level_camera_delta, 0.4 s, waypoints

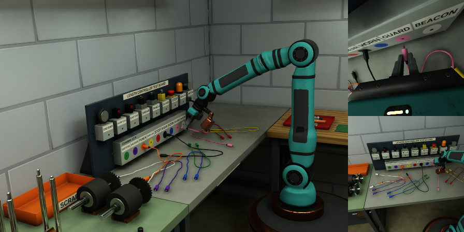R 37 602 2098, -53 84 9, 47 21 86, 13. Camera 668, -1 25 97, 100 5 0

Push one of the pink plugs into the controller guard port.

R496502502501501500487
